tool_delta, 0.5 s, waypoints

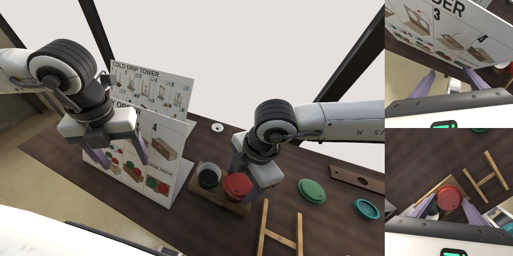R 138 435 182, -1 100 0, 30 0 -95, 86. L -180 353 209, 0 100 0, 99 0 13, 89. Base. Camera 541, 0 73 69, 100 0 0

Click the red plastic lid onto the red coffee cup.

R503501490499500500487 L500500500500500500500 B500500500
